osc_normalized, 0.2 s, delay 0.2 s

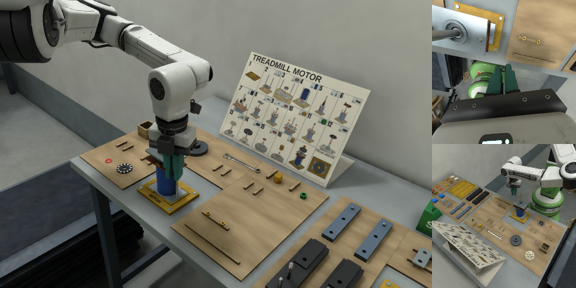R 569 -88 148, 0 0 -100, 39 -92 1, 10. Base. Camera 112 -620 686, 63 56 -55, 68 -73 3

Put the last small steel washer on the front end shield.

[0.077, 0.186, 0.238, -0.002, -0.002, 0.446, 0.84, 0.000, 0.000, 0.000]
